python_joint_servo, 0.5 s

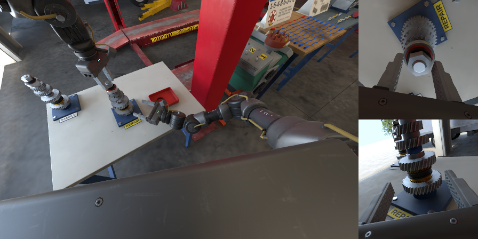R joints 56 15 -112 94 41 -12 -126, 512 125 100, 50 87 2, 87 -50 0, 79. L joints 121 22 -126 92 -66 27 -134, 570 229 238, 0 0 -100, -94 35 0, 44. Torso joints 732. Base. Camera 116 -12 611, 49 -9 -86, -17 -98 0
right.servo_j([0.975, 0.263, -1.962, 1.632, 0.708, -0.208, -2.198])
right.gripper.move(0.079)
left.servo_j([2.109, 0.388, -2.201, 1.608, -1.147, 0.479, -2.336])
left.gripper.move(0.044)
torso.move(0.732)
base.move(0.000, 0.000, 0.000)

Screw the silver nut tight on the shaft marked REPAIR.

right.servo_j([0.972, 0.263, -1.963, 1.629, 0.710, -0.204, -2.198])
left.servo_j([2.050, 0.416, -2.089, 1.588, -1.254, 0.432, -1.396])
torso.move(0.734)
base.move(0.000, 0.000, 0.001)
